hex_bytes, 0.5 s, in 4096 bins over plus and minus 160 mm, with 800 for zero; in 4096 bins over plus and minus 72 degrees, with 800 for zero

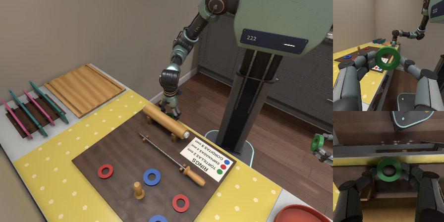R 8 740 683, -2 100 -3, 75 -1 -66, 50, tips 0 -33 145, 12 34 146, -12 34 146. L 503 539 366, -90 0 44, 44 -1 90, 50, tips 0 33 145, 12 -34 146, -12 -34 146. Base. Camera 767, 0 72 70, 100 1 0

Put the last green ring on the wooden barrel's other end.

A0C9206157186D7849B848008147F88007EC7FD8007DA7F280480B802800800800B9B800800800800800800800800800800800800
